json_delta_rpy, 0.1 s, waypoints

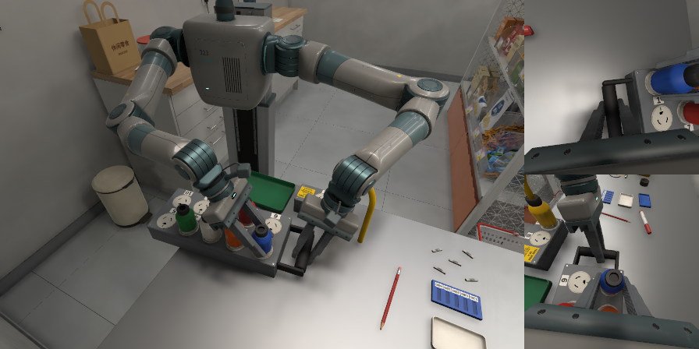R 642 318 91, 5 57 -82, 100 -6 1, 47. L 609 413 30, 23 -29 -93, -4 -96 29, 30. Camera 999 441 646, -71 -24 -66, -31 95 -2

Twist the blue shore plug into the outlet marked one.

{"right": {"position": {"x": 0.5, "y": 1.4, "z": -15.8}, "rotation": {"roll": -0.6, "pitch": 1.4, "yaw": -0.4}, "grip": 0.29}, "left": {"position": {"x": -0.9, "y": 0.1, "z": -0.5}, "rotation": {"roll": -0.2, "pitch": 0.2, "yaw": -0.8}, "grip": 0.00}}
